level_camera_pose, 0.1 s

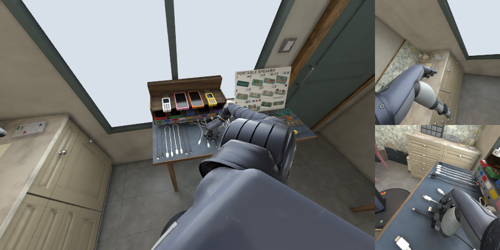R 156 691 464, 2 91 -42, -99 -4 -13, 3, tips 18 34 106, 18 61 108, 6 44 67, -10 40 60, -21 39 54. L -479 236 214, 0 100 0, 79 0 -61, 96, tips 15 12 123, 21 -106 124, 4 -106 125, -13 -107 122, -28 -104 102. Base. Head -53 50. Camera 690, 0 76 65, 100 0 0
R539673366502591458401496487003t500500500i500500500m500500500r500500500l500500500 L380559304500600500579500439096t500500500i500500500m500500500r500500500l500500500 B500500500 E500500

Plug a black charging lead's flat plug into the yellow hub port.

R539671366502591458401496487000t500505498i501495498m500500497r500501498l500500499 L380559303
